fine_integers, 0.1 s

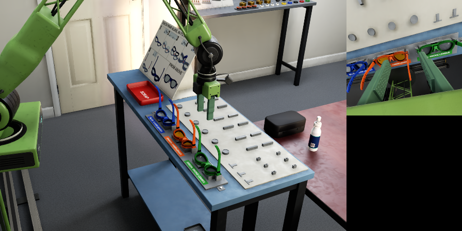R 773 -100 1013, 1 0 -100, 19 -98 0, 60. Base. Camera 355 -1293 1705, 21 85 -49, 97 -24 1
77270,-9970,101268,31270,3013,119,6000,0,0,0

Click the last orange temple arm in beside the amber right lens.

done
